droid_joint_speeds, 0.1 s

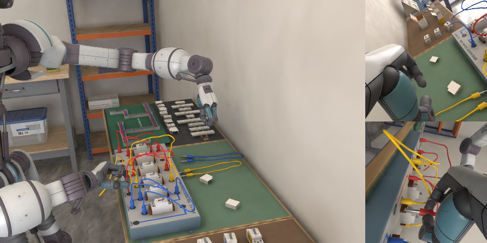R joints 20 51 -48 122 101 -17 -128, 494 -10 109, 79 50 -35, -46 87 18, 0, tips 24 43 132, 27 70 135, 9 56 79. L joints 66 56 -58 89 94 -61 -33, 720 298 210, 2 -4 -100, -55 84 -4, 8, tips 24 -38 133, 26 -79 135, 8 -54 93. Torso joints 568. Base. Camera 1005 -1167 843, -24 89 -38, 97 24 -4

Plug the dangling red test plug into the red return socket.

[-0.03, -0.01, 0.01, -0.02, 0.03, -0.01, -0.04, 1.00, 0.000, 0.000, 0.000, 0.000, 0.000, 0.000, 0.000, 0.000, 0.000, -0.21, -0.02, -0.20, -0.21, 0.08, 0.33, -0.31, 0.93, 0.000, 0.000, 0.000, 0.000, 0.000, 0.000, 0.000, 0.000, 0.000, 0.007, 0.000, 0.000, 0.00]
